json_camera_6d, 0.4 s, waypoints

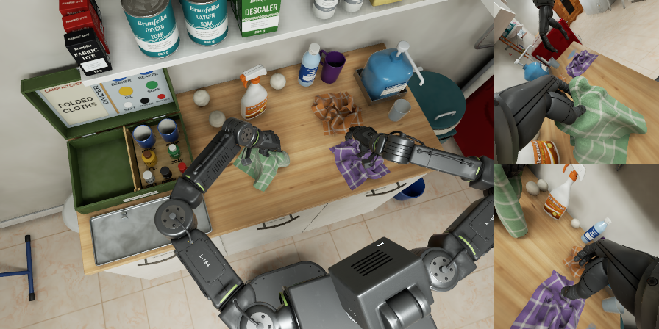R 346 -59 1096, -2 34 94, -42 -86 30, 53, tips 13 7 105, 18 72 106, 3 72 105, -11 73 102, -24 74 92. L 71 -36 1105, 0 37 93, -98 21 -8, 0, tips 17 -36 102, 17 -55 104, 2 -42 108, -10 -40 103, -23 -41 92. Base. Camera 2077, 1 -37 -93
{"right": {"position": [0.346, -0.059, 1.096], "rotation": [-0.906, 0.391, -0.163, -0.423, -0.856, 0.298], "gripper": 0.053, "thumb": [0.013, 0.007, 0.105], "index": [0.018, 0.072, 0.106], "middle": [0.003, 0.072, 0.105], "ring": [-0.011, 0.073, 0.102], "little": [-0.024, 0.074, 0.092]}, "left": {"position": [0.071, -0.036, 1.105], "rotation": [0.221, 0.907, -0.357, -0.975, 0.205, -0.082], "gripper": 0.000, "thumb": [0.017, -0.036, 0.102], "index": [0.017, -0.055, 0.104], "middle": [0.002, -0.042, 0.108], "ring": [-0.010, -0.040, 0.103], "little": [-0.023, -0.041, 0.092]}, "base": [0.000, 0.000, 0.000]}

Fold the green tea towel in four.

{"right": {"position": [0.346, -0.059, 1.097], "rotation": [-0.906, 0.391, -0.162, -0.423, -0.856, 0.298], "gripper": 0.053, "thumb": [0.013, 0.007, 0.105], "index": [0.018, 0.072, 0.106], "middle": [0.003, 0.072, 0.105], "ring": [-0.011, 0.073, 0.102], "little": [-0.023, 0.074, 0.092]}, "left": {"position": [0.071, -0.044, 1.084], "rotation": [0.222, 0.907, -0.357, -0.975, 0.206, -0.083], "gripper": 0.000, "thumb": [0.016, -0.058, 0.089], "index": [0.017, -0.045, 0.101], "middle": [0.005, -0.029, 0.100], "ring": [-0.010, -0.041, 0.102], "little": [-0.023, -0.041, 0.092]}, "base": [0.000, 0.000, 0.000]}
